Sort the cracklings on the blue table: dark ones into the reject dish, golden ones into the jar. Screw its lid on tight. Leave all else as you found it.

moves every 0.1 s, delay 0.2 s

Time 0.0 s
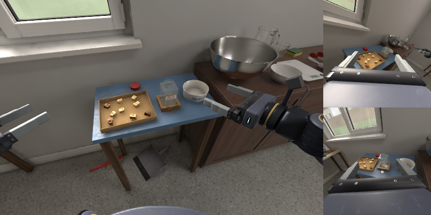C545 R540572334436516575577508564110e582550213 L417572317554509584583474450110e441541220

hold
R500498500 L500498500
R500494500e500494500 L500494500e500494500
R500488500e500487500 L500488500e500487500
R500483500e500482500 L500483500e500481500
R500479500e500480500 L500479500e500480500
R500473500e499479499 L500473500e501479499
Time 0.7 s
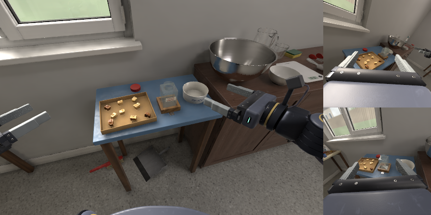C545 R540572334436516575577508564110e582551213 L417572317554509584583474450110e441542220

R500475500e499479499 L500475500e501480499
R500479500e500480500 L500479500e500480500
R500480500e500480500 L500480500e500480500
R500480500e500480500 L500480500e500480500
R500478500e500479500 L500478500e500479500
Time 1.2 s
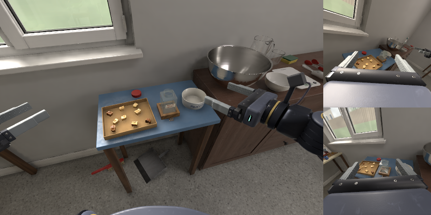C545 R540571334436516575577508564110e582550213 L417571317554509584583474450110e441541219

R500479500e500479500 L500479500e500479500
R500480500e500479500 L500480500e500479500
R500480500e500479500 L500480500e499479500
R500478500e500479500 L500479500e500479500
R500479500e500480500 L500480500e500479500
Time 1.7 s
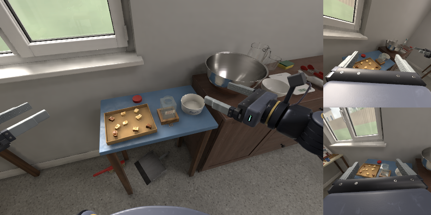C545 R540571334436516575577508564110e582550213 L417571317554509584583474450110e441541219

R500479500e500479500 L500479500e500479500
R500480500e500480500 L500479500e500480500
R500480500e500480500 L500480500e500480500
R500481500e500480500 L500481500e500480500
R500485500e501480501 L500484500e499479501
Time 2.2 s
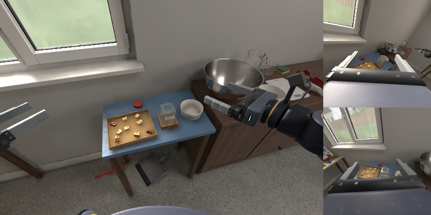C545 R540571335436516575577508564110e582550213 L417571317554509584583474450110e441541219

R500489500e502483501 L500489500e498482502
L500495500
hold
hold
hold
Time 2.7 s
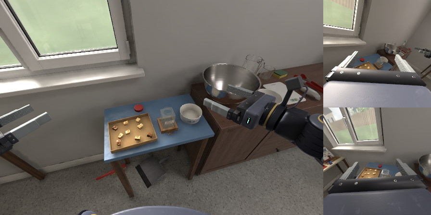C545 R540573335436516575577508564110e582550214 L417573317554509584583474450110e441541220

hold
B501500499
B507500490
B520500474
B532499459
B536498453
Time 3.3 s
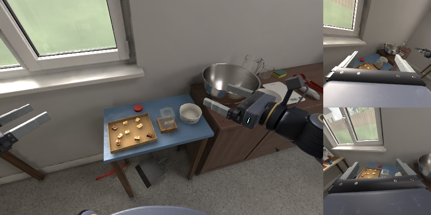C545 R540572335436516575577508564110e582550215 L417572317554508584583474450110e440541223

B530499460
B519500475
hold
hold
hold
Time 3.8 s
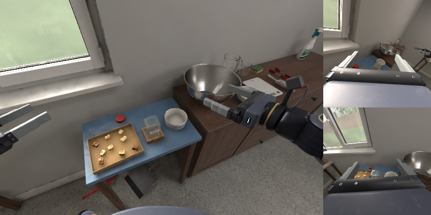C545 R540573334436516575577508564110e582550212 L417573317554509584583474450110e441541218

hold
hold
hold
hold
hold
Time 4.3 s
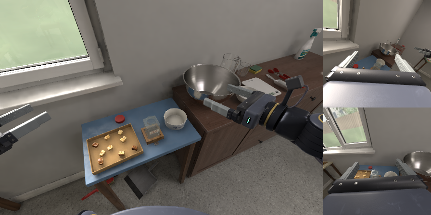C545 R540572335436516575577508564110e582550214 L417572317554509584583474450110e441541220

L500501502
L501503507500499500500
L501506514499498500500
L502510520499497501500e497496512
L503515527498495501500e496494517
L504521532497494501500e493494519
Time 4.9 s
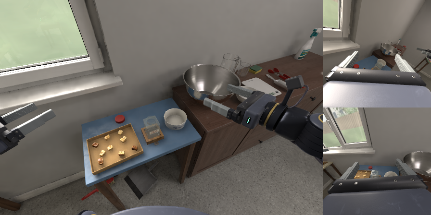C545 R540572335436516575577508564110e582550214 L418575323551510585584474452110e439540223

L505528533496493500500e490495521
L506536535494492500500e488495524
L507544534491492500500e486496527
L510553530488491501500e483497529
L513561523485491501500e481499528
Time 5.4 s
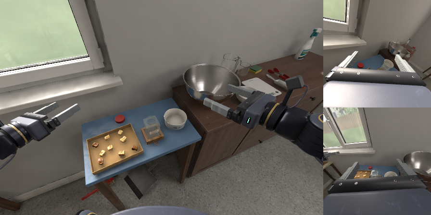C545 R540572334436516575577508564110e582550213 L421592341540519590589470466110e433537235

L517568515482492501500e478501530
L515568507480492502500e479504527
L507558501479491503500e483504521
L500547498479490504500
L497539495480490505500
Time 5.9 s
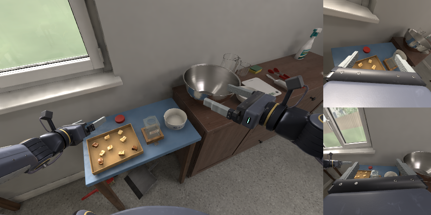C545 R540573334436516575577508564110e582550213 L427626349525549584594466492110e422538250

L498535490481491506500
L498532486481491505500
L499528482481492505500e485506507
L500523480482493505500e483508505
L499521476481493505500e482508504
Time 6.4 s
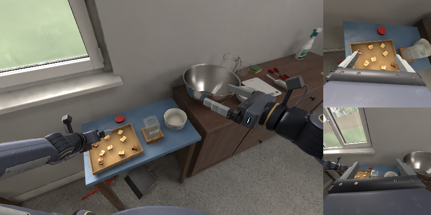C545 R540573334436516575577508564110e582550213 L426644344507576564596477517110e416540255

L502515477483494504500e484508503
L503510478486495503500e487507502
L502507479487496503500e488506501
L501504480489497503500e489505501
L501502483491498503500e490505500
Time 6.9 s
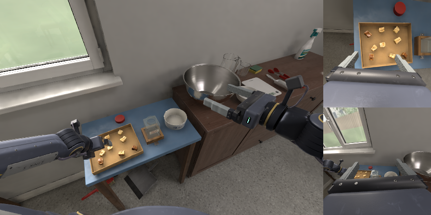C545 R540572334436516575577508564110e582550213 L426652332495592539594492533110e408544257

L500501486492499502500e493504500
L501500489494499501500e494504500
L500499493496499501500e496503500
L500500496e498502500
Le499500500
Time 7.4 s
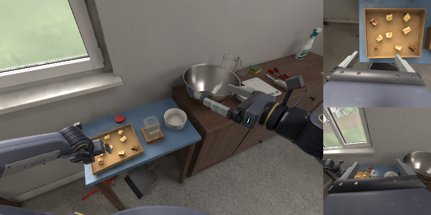C545 R540572334436516575577508564110e582550213 L427653325490596526593500536110e405546257

hold
L500499499
hold
L499504500500499500460
L498514503500499500460
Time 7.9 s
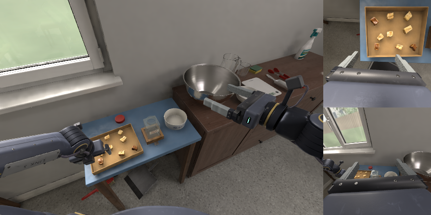C545 R540572334436516575577508564110e582550213 L427653324490596526593500536110e405546256

L497523506500499500460
L497529508
L497530508500498500460
L498528506500498500460e478528526
L497523505501499500470e483524520
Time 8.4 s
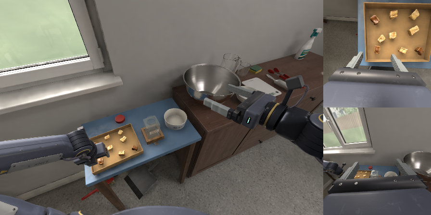C545 R540572334436516575577508564110e582550213 L425666328490596525592500538069e392558269

L498519504e487519515
L499514503e492515512
L499510502e494513508
L499506501e497507505
hold
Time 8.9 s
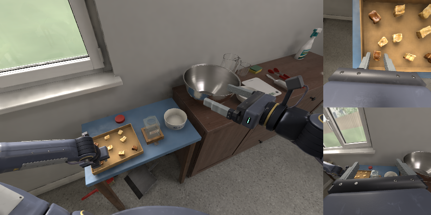C545 R540573334436516575577508564110e582550213 L424676330490596525592500539039e385568277

L500500500
L500499500500500500474
hold
hold
L500500499
hold
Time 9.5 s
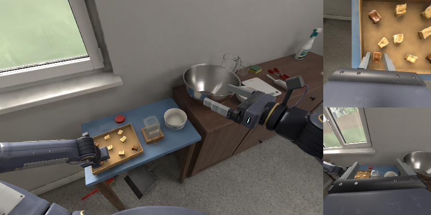C545 R540573334436516575577508564110e582550213 L424676330490596525592500539026e385568278

hold
L500499499500500500492
L500493499
L500484500
L501480500
L501481499
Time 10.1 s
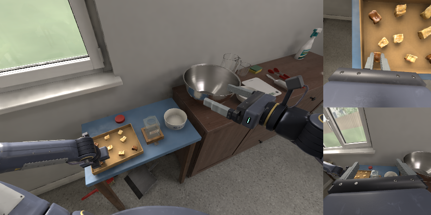C545 R540573334436516575577508564110e582550213 L424674330490596526592500539018e387565275

L500487499
L500495500
hold
hold
L508487505500501500500
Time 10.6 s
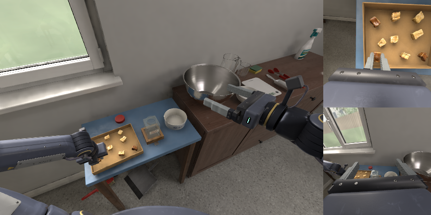C545 R540573334436516575577508564110e582550213 L424668330490596526592500539018e390561272

L516474511500503500500e508492499
L524465517501506501500e509492500
L529462522502509500500
L533463524502511500500
L535466526501511500500
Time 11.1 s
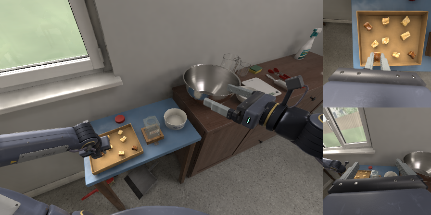C545 R540572334436516575577508564110e582550213 L432656336491596527594500533018e394557272

L538470527501511500500
L539473528502510499500
L542476531502511499500
L543481532502511500500e511515542
L544486532503511500500e516517544
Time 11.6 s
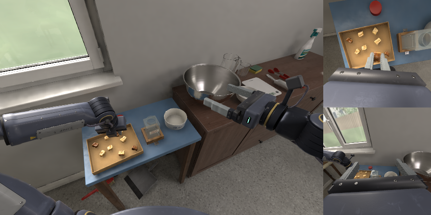C545 R540572334436516575577508564110e582550213 L452639351497595531599499513018e398560287

L544490532503510500500e521516542
L544494532502510500500e525517540
L546499533502511500500e529519539
L546505533503511499500e531521537
L544509532503511499500
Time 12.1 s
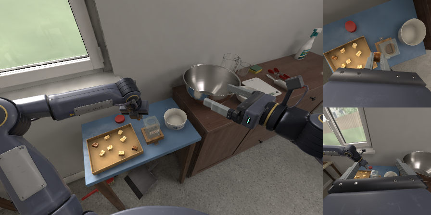C545 R540572334436516575577508564110e582550213 L479634370504594534600499491018e410570310

L542514530503511500500
L542519530503511500500
L539525528502511499500
L536530526502510499500
L533536524503511499500
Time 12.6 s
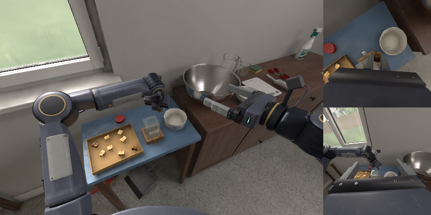C545 R540572334436516575577508564110e582550213 L500641386511593535596499472018e429583326

L529540521503510499500
L522541516502508499500
L515540512502505499500
L509535508
L504528504
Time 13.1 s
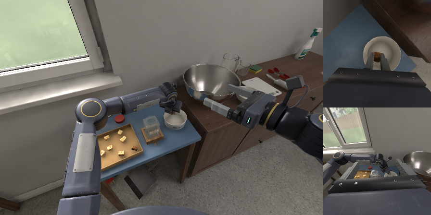C545 R540572334436516575577508564110e582550213 L516663397517592535590500456018e442599334

L501522501
L499515500500500500511
L499507499
hold
L499499499
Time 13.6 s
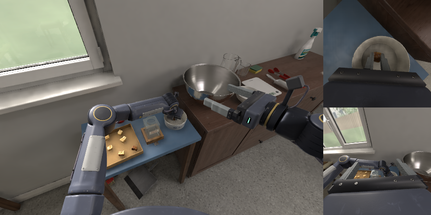C545 R540572334436516575577508564110e582550213 L518675399518592536589500455018e444605335

hold
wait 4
L499498499
hold
hold
hold
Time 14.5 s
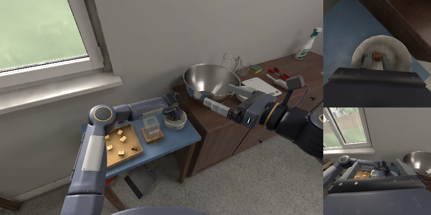C545 R540572334436516575577508564110e582550213 L518675399518592536589500455029e444604335

L494485494e492494499
L489470489
L483458484500499500500
L480455480498499501515
L478455477498499501500
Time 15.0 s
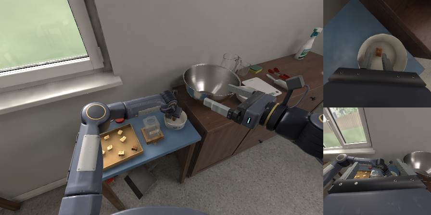C545 R540572334436516575577508564110e582550213 L513662394517592536590500456029e438597333

L476456475498498501500
L473459472498498501500
L471463470498498501500
L467468466498498501500e467477476
L465477463497499501500
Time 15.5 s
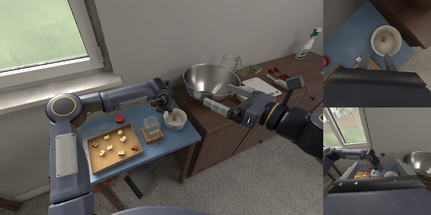C545 R540572334436516575577508564110e582550213 L500642381515593534591500459044e423580323

L462488460497499500500
L462499460498498500500
L462513462498498501500
L465524465497499501500
L467533469497499501500
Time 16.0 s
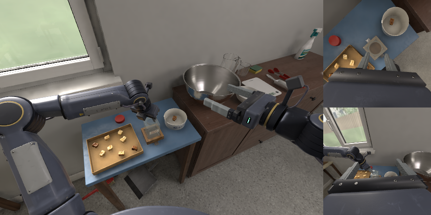C545 R540573334436516575577508564110e582550213 L481638361513594532592500461044e404571307

L470538474498498501500e479506485
L474540479498498501500e482511491
L479537484e487512496
L484532489499499500500
L488527492499499500500
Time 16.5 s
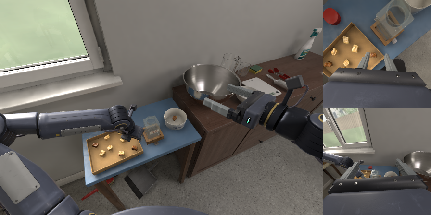C545 R540572334436516575577508564110e582550213 L465658348511595528593500464044e394574299

L491520494
L495512496
L498506498
L499502499
hold
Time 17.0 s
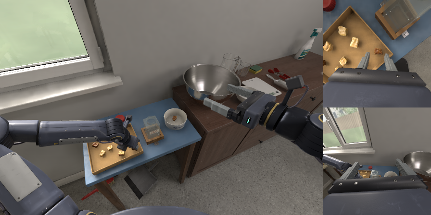C545 R540572334436516575577508564110e582550213 L461668346511595528594500465044e391578300

hold
L501507501500498500500
L502514503500496500500
L502515503500495500500
L501513502500496500500
L501509502
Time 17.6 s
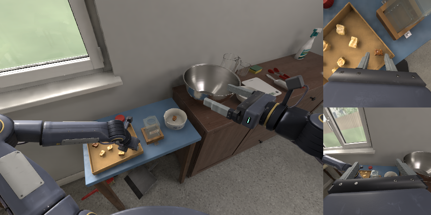C545 R540572334436516575577508564110e582550213 L462672347510596528595500468044e392581303

L501506501
hold
hold
hold
L500500500500499500474
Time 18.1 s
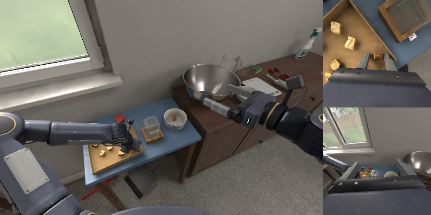C545 R540572334436516575577508564110e582550213 L462676348509596528596500471044e393583305

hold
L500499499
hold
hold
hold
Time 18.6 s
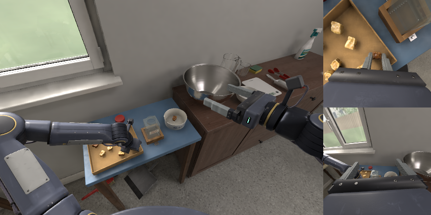C545 R540572334436516575577508564110e582550213 L462676348509596528596500472026e393583306

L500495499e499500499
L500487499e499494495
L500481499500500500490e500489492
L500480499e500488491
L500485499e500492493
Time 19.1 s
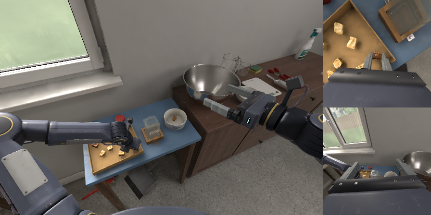C545 R540573334436516575577508564110e582550213 L462671348509596528596500472027e393580304

hold
L500498500
L500499500501501500490
L500499499501501500490
L500499499500500500490
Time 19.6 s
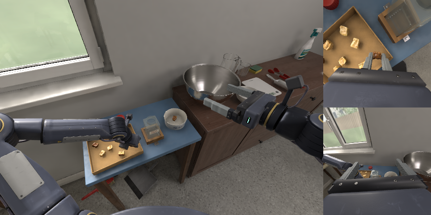C545 R540572334436516575577508564110e582550213 L462667348509595528596500471025e393578302

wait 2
L500500499
hold
L501491500
L503477501
L508464505501499500500
